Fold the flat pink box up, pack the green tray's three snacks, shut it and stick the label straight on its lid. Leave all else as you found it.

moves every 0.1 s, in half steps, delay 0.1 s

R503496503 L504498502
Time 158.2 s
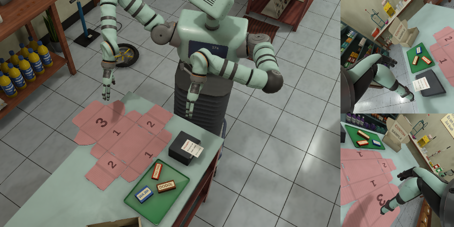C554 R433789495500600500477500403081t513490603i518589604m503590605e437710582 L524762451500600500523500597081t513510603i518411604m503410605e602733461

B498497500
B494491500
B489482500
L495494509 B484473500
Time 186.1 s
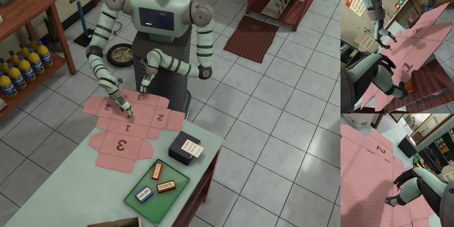C554 R448835496500600500575500434035t512512605i517559605m504560605e400805575 L468839536495599486535515592028t513489591i513432591m505463563e550824561

Rt501507499i500494499m500496499
Rt500501500i501500500m500499500
Rt500503499i500499500m500499500
Rt501514497i500494498m500497499
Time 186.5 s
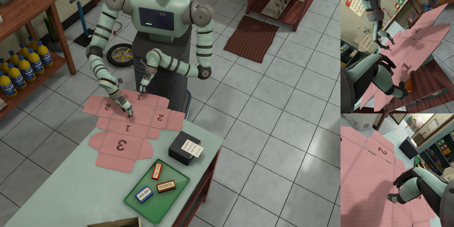C554 R448835496500600500576500435027t513518604i518557605m504558605e400805575 L468839536494599486536516592028t513489591i513432591m505463563e550824561

R501500502t500502500i500501500m500501500 L500508500
R501508502i500503501 L500526497e511492486
R501514502 L502532496e513490484
R501516502 L501528494
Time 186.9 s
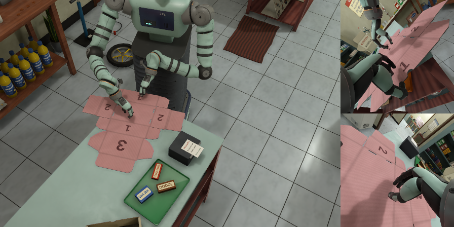C554 R448837496500600500576500434025t513521604i518558605m504558605e401806575 L468845535494599485536516592028t513489591i513432591m505463563e552823560

R500516503 L499516496
R500514503 L500504500498500501500
R501516502
R501520502
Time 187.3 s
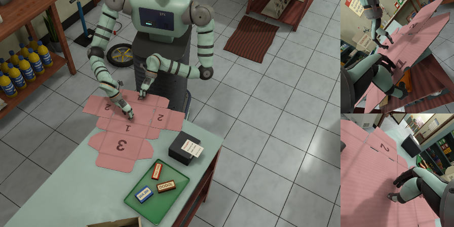C554 R448841496500600500575500434026t513520604i518558606m504559605e401808576 L468847534494599485535516592028t513489591i513432591m505463563e553822559

R501514502
R500508503
Ri500501500
hold
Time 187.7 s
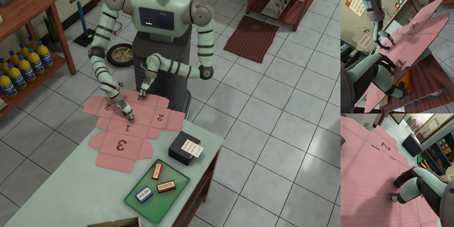C554 R448842496500600500576500434026t513520604i517558605m504559605e402808576 L468847534494599485535516592028t513489591i513432591m505463563e553822559

hold
Ri501501500
hold
hold
Rt500499501
Ri500501501
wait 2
Ri500502500 L499504496
L498510491
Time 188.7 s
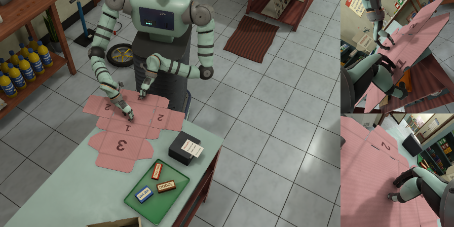C554 R448842496500600500576500434025t513520605i518558606m504559605e402808576 L468847534494599485535517592028t513489591i513433590m505463563e553822559

Rt500498500 L497510484
L495506478499500498500
L496494483487500503500i499495503
Ri500501500 L499480493475500510500i499494504e512494493
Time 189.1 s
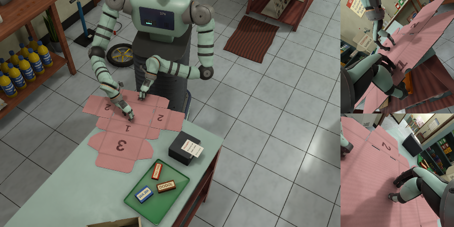C554 R448842496500600500576500434026t511521604i518559605m504559605e402808576 L467847531492598480535521591029t513490591i513434591m505463563e553821557

Rt502497501 L502474499469500512500i499496502e516494495
L503478503467500514500i500500501e514496499
Rt502497501 L502480506467500514500i500502499e512498498
Rt503497501 L502480506470500511500e507498499
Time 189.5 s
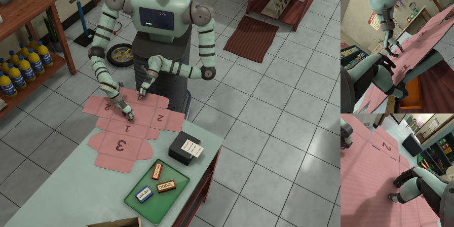C554 R448842496500600500576500434026t511521604i518559605m504559605e402808576 L467842530482587454531549581029t513490591i513432592m505463563e556820557

R500508503500502500500 L500478503478500508500
Ri500500501 L500476500487500506500
L500474497493500503500
Rt503497501 L499472496t500498499
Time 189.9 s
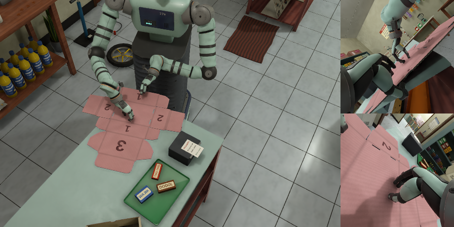C554 R448842495500600500575500434026t512520604i518559606m504559605e402807576 L467837530479581446529558576029t513490591i513432591m505463563e557820556

L498472491
Rt504496501 L498472488
L499482493
L499492498
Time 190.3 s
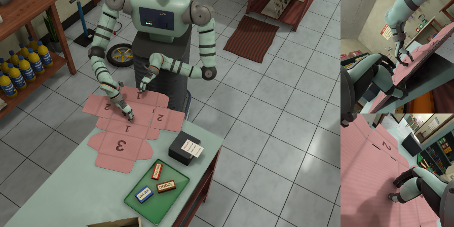C554 R448842495500600500575500434026t512520604i518559606m504559605e402807575 L467833528479581446529558576029t513489591i513432591m505463563e556819555

Ri500500499 Lt500498499
Rt505496501 L500496500
L500494497t499498498
L498484488503502500500e503486482
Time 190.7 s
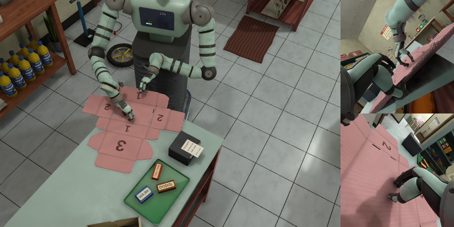C554 R448842495499600500575500434026t512520604i518559605m504559605e402807575 L467832528479581446529558576028t513489591i513432591m505463563e556819555

L497474477505506503500e507478471
L498474466508508507500t499500499e512474467
Rt505495501 L500482462512508508500e518470465
L499488460515508509500e519464466
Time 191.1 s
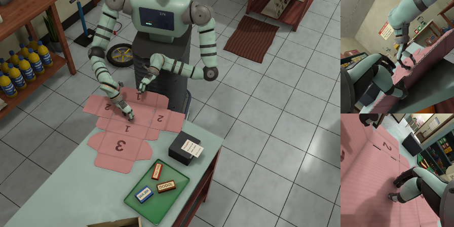C554 R448842495499600500575500434025t512521604i518559605m504559605e402808575 L466828521473583452531555578027t513488590i513432591m505463563e559814549

Rt505494501 L500490459515508506500
Rt505494501 L500496459514506504500t500501499
Ri500500501 L499500457511504504500
L496502457
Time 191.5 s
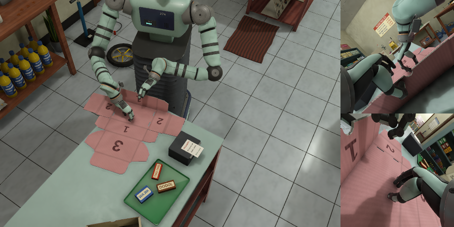C554 R448842495500600500575500434026t513520604i518559605m504559605e402808576 L466828513467586462532548581028t513488590i513432591m505463563e562807543

L492504458e498478478
L490508459501500502500e494480479
Rt502496500 L490514462
L492520465
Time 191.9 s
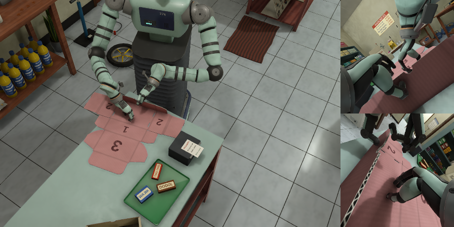C554 R448842495500600500575500434027t515519605i518559606m504559605e402808576 L464830504467587463532547582028t514489590i513432591m505463563e561804539

Rt501497501 L493522469t498501500
Rt500498501 L496520480
Rt499498500 L500516490
Rt499498500 L500510497
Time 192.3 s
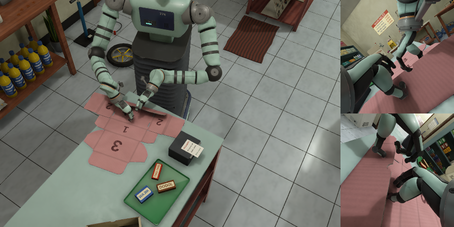C554 R448842496500600500575500434028t515518605i517559606m504559605e402808576 L463833500467587463532547582028t513488590i513432591m505463563e560803539

Rt498498500i501499499
Rt498499500 Lt498502500
Rt498499500 Lt498503500
Rt498499500
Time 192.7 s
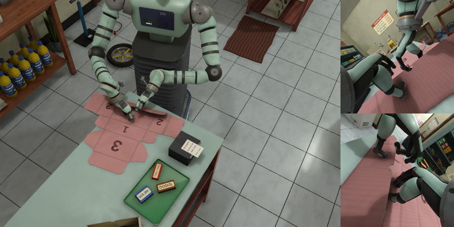C554 R448842496500600500575500434027t514519604i518558605m504559605e402808576 L463833500467587463532547582027t513488590i513432591m505463563e560803539

Rt498500500
Rt499505500i499498500m500499500 Lt498503500
Rt499509498i499495499m500497499 Lt498504500
Rt499512497i499493499m500496499
Rt500509498i500495499
Rt500504499i500499500m500500501 Lt500502500
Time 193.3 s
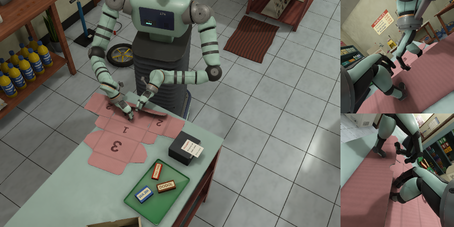C554 R448842496500600500575500434016t513526603i517554604m504556604e402808576 L463834499467587463532547582029t511490591i513432591m505463563e560803539

Rt499492502i500506501m500504501 Lt501501500
Ri500507502m500505502
Ri500508502m500506502
Rt500492502i501508502
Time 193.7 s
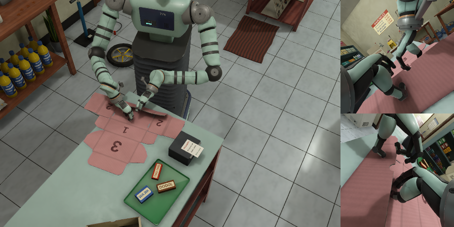C554 R448842496500600500575499434017t513525603i517555604m504556604e402808576 L463834499467587463532547582030t512490591i513432591m505463563e560803539

Rt500492502i501508502m500505502
Rt500492502i501509502 Lt502500499
Rt500492501m500504501
Rt500492501i500508501m500504501
hold
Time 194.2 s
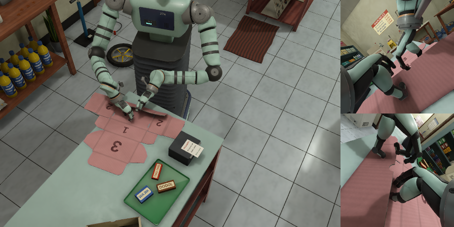C554 R448842496500600500575499434026t513520604i518558606m504559605e402808576 L463834499467587463532547582029t513489590i513432591m505463563e560803539

L498498501
L502482519
Rt499495501 L509468539e511500504
Rm499502500 L513470554
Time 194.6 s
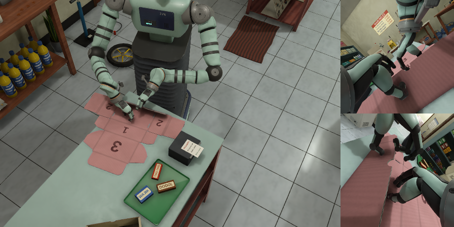C554 R448842496500600500575500434028t513519605i518560606m504560606e402808576 L464830504467587463532547582029t514489591i513432591m505463563e561804540

R500506503 L513480561499500498500t500500499
R500490503i500504500 L515490563498498494500
R495466504m500499500e496494495 L517492559498496491500t499500500e496526524
R480434514t500501500i500498500m501498500 L521472539501496492500e499512511
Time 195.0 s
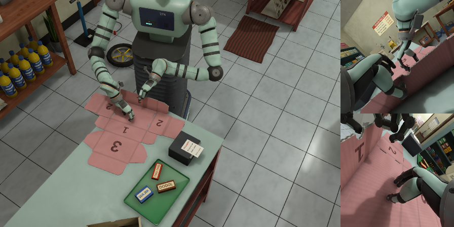C554 R448839496500600500575500434035t512515606i518564606m503561606e401807576 L467828516471587461533547582028t513489590i513432591m505463563e562809545

R465418523499504498500t500504499i500495500 L528454519502498493500e508498501
R464426532501514494500m500498500 L542460504502498496500e532484498
R469442535504524489500i500497499 L558474492
R481462534506530488500 L563482485
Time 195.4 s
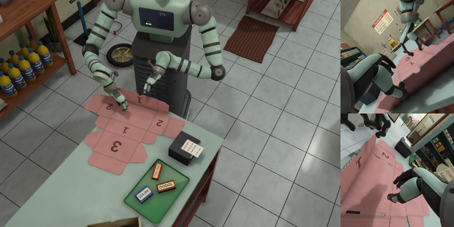C554 R440824502504600500568497426028t512519605i518559606m503559606e392804580 L477820518474589462533545583029t513489590i513432591m505463563e569806545

R487476531504532486500t500501500 L558486486
R490480532504534486500 L535492492
R488482530504534486500 L510496500
R488482530504532486500
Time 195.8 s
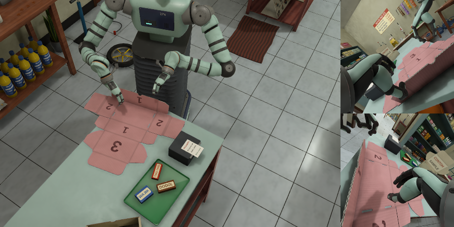C554 R438819508515599501546494411027t512520605i518559605m503559605e387807587 L485818515474589462533545583029t513489590i513432591m505463563e578803546

R490484532503532487500e494516531
R500486531501532486500
R511490532499532486500 L501498502
R522496534496532485500
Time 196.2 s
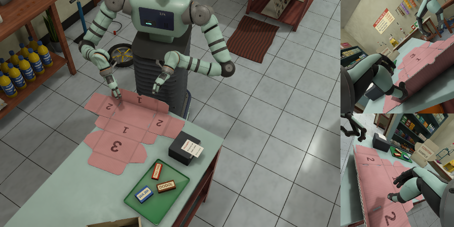C554 R438817515525597496522491403026t512520605i518559605m503559605e386811594 L485819515474589462533545583029t513489590i513432591m505463563e578803546

R531500534494532487500
R533502535494532487500
R535502534493532485500
R534502532493532485500
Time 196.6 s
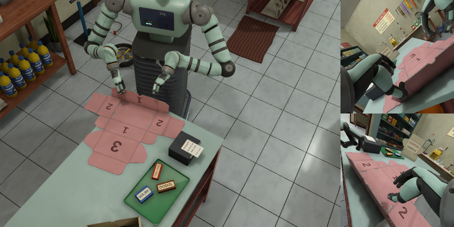C554 R445817522534593484495485401026t512520605i518559605m503559605e393820602 L485819515474589462533545583029t513489590i513432591m505463563e578803546

R531502532494530487500
R519500520497518493500
R506498508499506498500
hold
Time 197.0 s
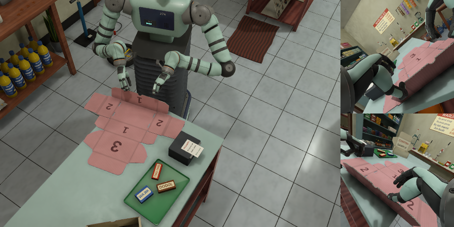C554 R449818526537590476480483404026t512520605i518559605m503559605e400825607 L485818515474589462533545583029t513489590i513432591m505463563e578803546

hold
hold
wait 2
L501496504
hold
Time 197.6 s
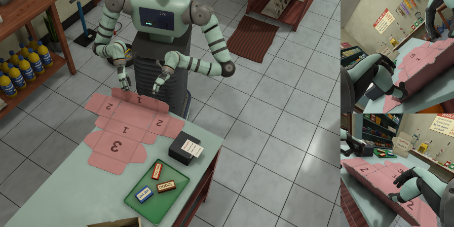C554 R449818526536590476480483404026t512520605i518559605m503559605e400825607 L485818515474589462533545583029t513489590i513432591m505463563e578803546

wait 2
Lt500501501i500498501
L501498502t501508507i500489504m500497509
Lt502520509i502473503m498477529
Lt501531505i504465499m498445533
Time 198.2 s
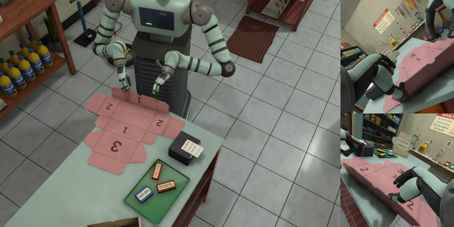C554 R449818526536590476480483404026t512520605i518559605m503559605e400825607 L485818516474589462533545583037t513493595i513426595m505462568e578803547

Lt499534492i505470494m499433518
Li504483494
hold
Lm500489495
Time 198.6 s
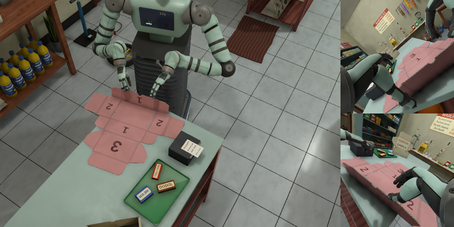C554 R449818526536590476480483404026t512520605i518559605m503559605e400825607 L485818516474589462533545583081t513529591i518391590m503395594e578803547

hold
Le498508504
Le493534526
L498496501e487554547
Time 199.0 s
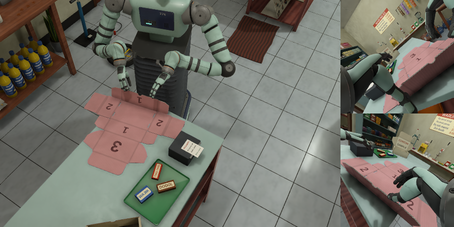C554 R449818526536590477480483404026t512520605i518559605m503559605e400825607 L485819516474589462533545583081t513531589i518391590m503389591e577806549

Le481558556
Le485544545
hold
hold
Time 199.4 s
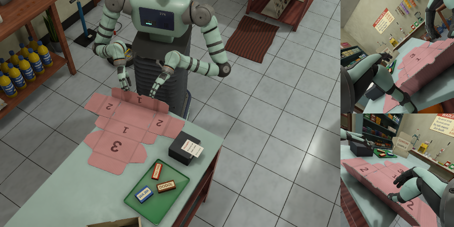C554 R449818526536590476480483404026t512520605i518559605m503559605e400825607 L485818516474589463533545583081t513531589i518391590m503389591e574815558

L497498503503502503500t500499501i500501501m500501501
L494498502507502505500t500494506i500506505m500507505
L491500502507502505500t500489509i500511509m500512509
L491500502507504505500t500489508i500511508m500512509
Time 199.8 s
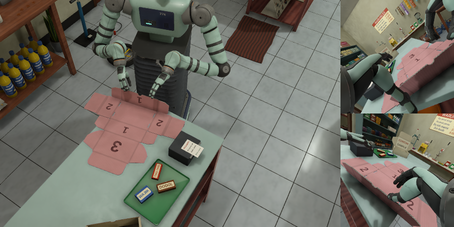C554 R449818526536590476480483404026t512520605i518559605m503559605e400825607 L484819516471589466533543584081t513528592i518394593m503393594e574815558

L491498502507504505500t500492505i500512508m500512508
L491498502507504505500i500512507m500512506
L491498502507504505500t500497502i500511506m500513504
L491498502507504505500t500496502i500513503m500512502
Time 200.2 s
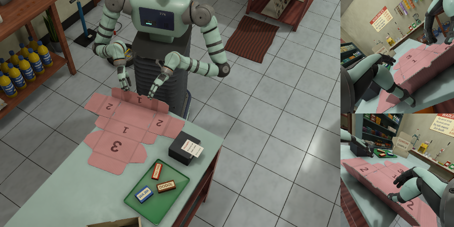C554 R449818526536590476480483404026t512520605i518559605m503559605e400825607 L481819516467590472534539585081t513518599i518409604m503410604e574814557

L491498502507502505500t500494503i500512502m500510501
L491500502507502505500t500492503i500510500m500511500
L491500502507504505500t500491503i500510500m500512500
L491498502507504505500t500490502i500512500m500512500
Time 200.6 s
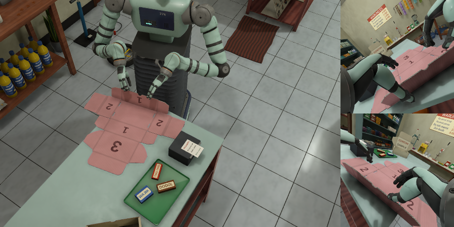C554 R449818526536590476480483404026t512520605i518559605m503559605e400825607 L479820516463590477534537587076t513511603i518422605m503422605e574814556

L491498502507504505500i500512500m500512500
L491500502507504505500t500491501i500512500m500512500
L491500502507504505500t500488500i500505500m500507500
L491498502507502505500t500487500i500505500m500505500
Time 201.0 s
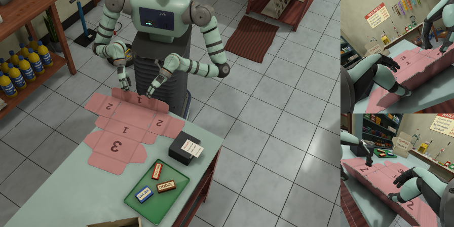C554 R449818526536590476480483404026t512520605i518559605m503559605e400825607 L477820516459590483536533587048t513498605i518438605m504438605e573813555

L491498502507502505500t500488500i500504500m500503500
L491500502507504505500t500488500
L491502502507504505500t500497500
L493504503507504505500t501487498i500510498m500505499
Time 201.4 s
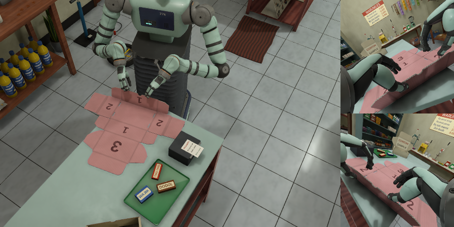C554 R449818526536590476480483404026t512520605i518559605m503559605e400825607 L475821517455589488537530588032t513486605i518441605m504441605e573813554

L493510503505502503500t500497500i500499500m500500501
L494518502503502503500t500497500i500501500m500501500
L497520503503502503500i500495501m500498501
L500522503m500499500
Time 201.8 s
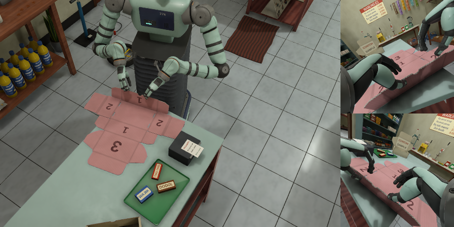C554 R449818526536590476480483404026t512520605i518559605m503559605e400825607 L473824517453588492537528588025t513481604i518443605m504442605e573814556

L500522503t500499500
L501518502
L501508502
hold
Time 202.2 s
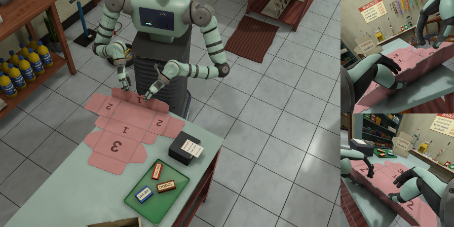C554 R449818526536590476480483404026t512520605i518559605m503559605e400825607 L473829517453588493538527589026t513480604i518441605m504442605e574815557

hold
R513508500491510502500 L498500501t500498500i500503500m500503500
R524520498485520504500 Lt500496500i500506500m500505500
R523542500487518503500 Lt500496500m500505500
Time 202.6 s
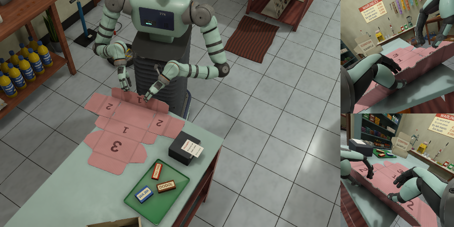C554 R451819525534589471475479406026t512520605i518559605m503559605e404827610 L473829517453588493538527589024t513479604i518443606m504443605e573815558

R516560500491512502500t500503500i500498500m500497500 Lt499496500i500506500m500506500
R506544501t500506500i500496500m500494500 Lt499496500i500506500m500506500
R501516502 Li500506500m500506500
Rt500505500i500496501m500494500 Lt500496500i500506499m500506499
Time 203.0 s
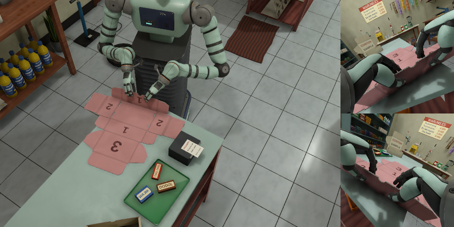C554 R453829524530588464468473409020t512523605i518557605m503555606e406829615 L473829517453588493537527589012t513474604i518450606m504450606e573815558

Rt500505500i500496501m500494500 L501498502t500496500i500506499m500506499
Rt500505500i500495500m500494500 Lt500496500i500506500m500505500
Rt500505500i500493500m500494500 L500498500502500499500t500496500m500504500
Rt500505500i500493500m500494500 L496496495509500495500t500496500
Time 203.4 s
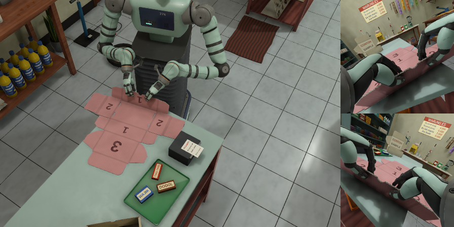C554 R454829525531588464468474409007t513529605i518551606m503547606e406829615 L473829517453588494538527589001t513470605i518457606m504457605e573815557

Rt500506500i500493500m500495500 L496494488519500492500t501493498i499505498m500502499
Rt500506499i500493499m500498499 L495492484525500490500t502480491i498513493m500506496
R499498498t501507498i499494498m501496498 L492492483524500488500t505469483i498519489m501510494
R496496495510500497500t502520491i499487493m501492495 L493492485524500488500t505466480i497518489m501511493
